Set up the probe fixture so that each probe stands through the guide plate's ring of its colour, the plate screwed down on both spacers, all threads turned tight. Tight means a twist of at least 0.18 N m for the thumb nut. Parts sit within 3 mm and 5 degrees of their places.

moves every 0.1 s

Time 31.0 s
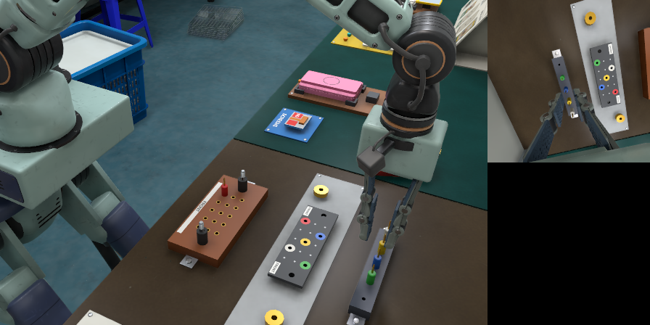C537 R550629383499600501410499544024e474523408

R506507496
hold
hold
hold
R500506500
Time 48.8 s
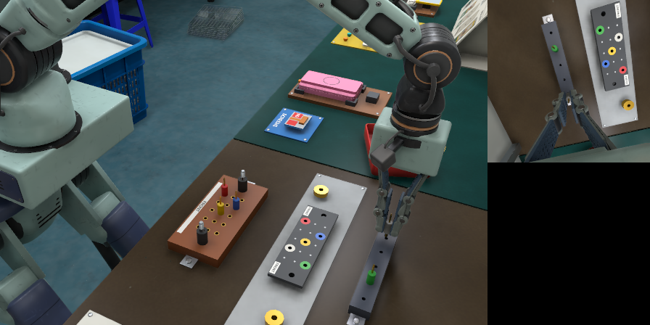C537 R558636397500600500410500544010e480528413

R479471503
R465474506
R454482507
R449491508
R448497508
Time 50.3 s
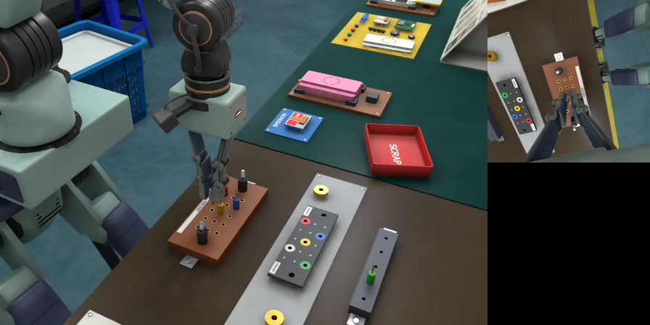C537 R486632408500600500410500544010e432495425

R492518501
R499509500
R500503500
hold
hold
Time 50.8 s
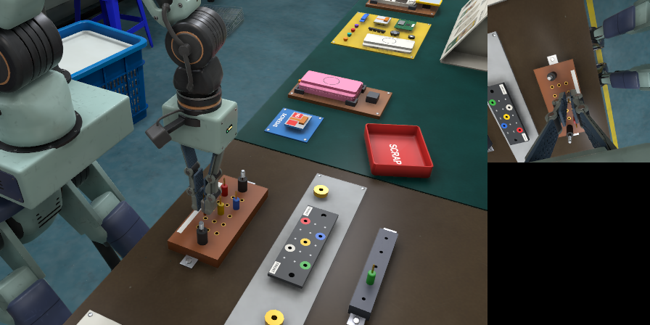C537 R484637408500600500410500544010e435496423

R500503500
R500506500
R500507500
R500507500
R500507500
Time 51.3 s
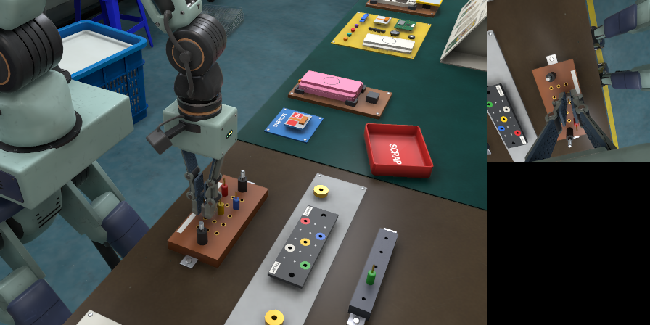C537 R484640408500600500410500544010e437497422

R500507500
hold
R500501500
hold
hold
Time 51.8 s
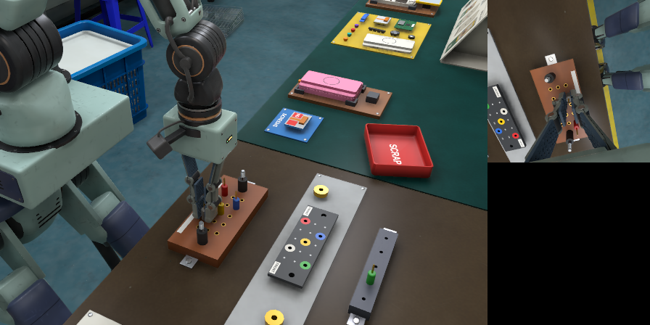C537 R484642408500600500410500544010e439497422

R500500500500500500514
hold
hold
hold
hold
hold
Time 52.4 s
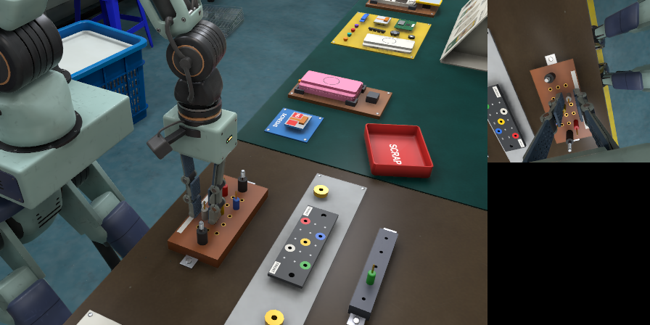C537 R484642408500600500410500544024e439497422

R500493500
R501484499
R505474497
R512468494
R525472487
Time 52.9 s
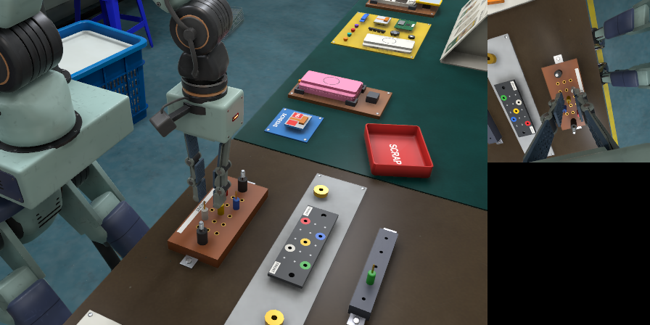C537 R487630406500600499410501544024e431495425

R537479480
R544490476
R546497475
R547500474
R546500475
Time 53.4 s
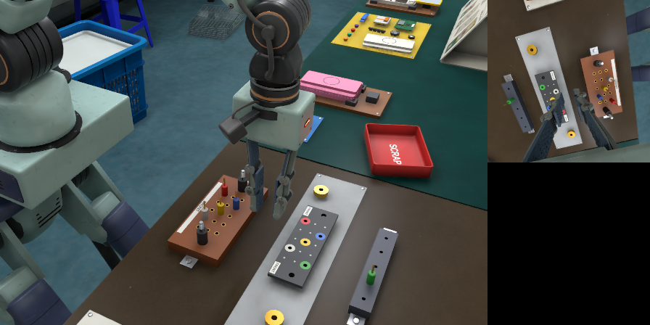C537 R512625393499600500410499544024e445500418

R546500475
R547501475
R547501475e533524488
R546502475
R544504477
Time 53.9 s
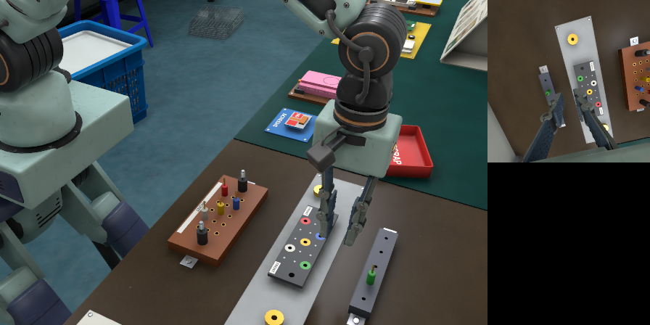C537 R537626380499600500410499544024e464513409

R540507477
R528510484
R515511492
R506506498
hold
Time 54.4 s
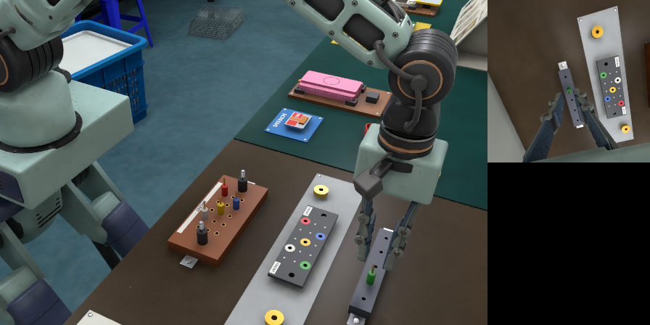C537 R547630374500600500410500544024e474524404

hold
R500500500
R500501500
R500507500
R500513500
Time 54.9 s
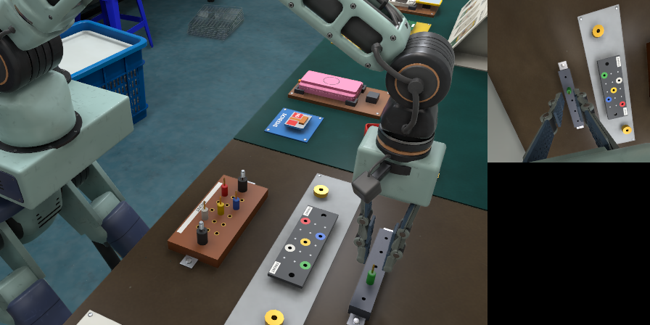C537 R547632374500600500410500544024e474524404

R499520500
R499523500
R500520500
R500513501
R500506501
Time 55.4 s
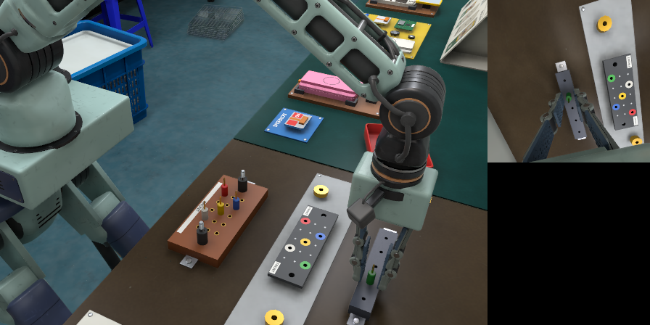C537 R547641375500600500410500544024e476528403

hold
hold
R500499500500500500476
hold
hold
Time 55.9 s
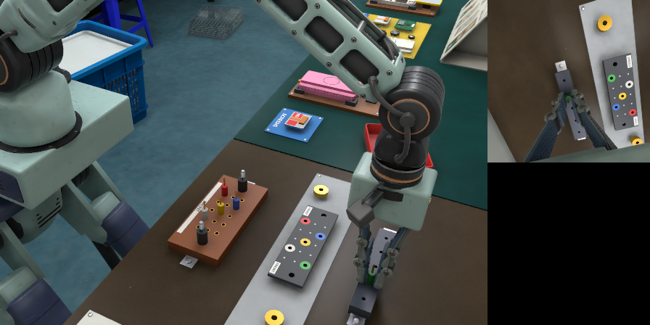C537 R547641375500600500410500544011e476528403

hold
hold
hold
hold
hold
R500495500
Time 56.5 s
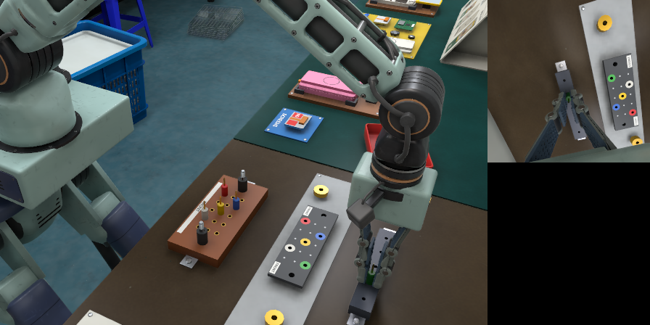C537 R547641375500600500410500544010e476528403

R500487500
R497478501
R492472503
R480471508
R468473514
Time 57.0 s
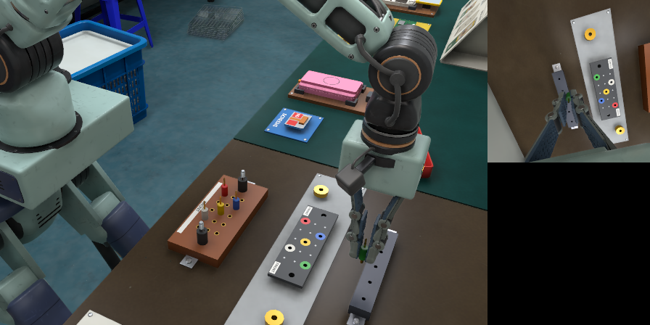C537 R541628377501600500410501544010e470520405

R458482518
R453491520
R453498520
R452499521
R452500521
